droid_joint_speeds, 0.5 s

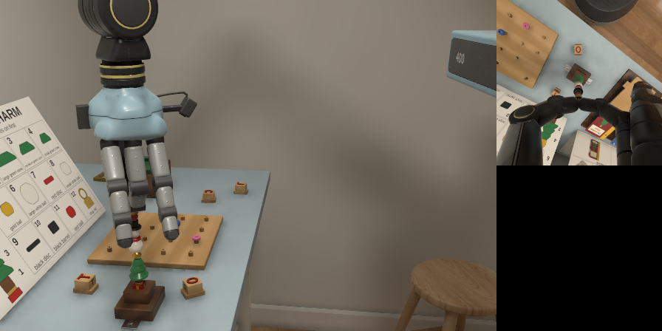R joints 10 48 25 108 -36 32 -76, 681 105 978, 0 0 -100, -43 90 0, 0, tips 0 -12 157, 30 104 173, 0 8 159, -30 106 171. Torso joints 679. Base. Camera 482 778 1261, 4 -95 -31, -100 -4 0

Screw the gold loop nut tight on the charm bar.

[-0.36, -0.08, -0.47, -0.01, 0.66, -0.12, 1.53, 1.00, 0.000, 0.000, 0.000, 0.000, 0.000, 0.000, 0.000, 0.000, 0.000, 0.000, -0.008, 0.005, 0.000, 0.000, 0.000, 0.000]
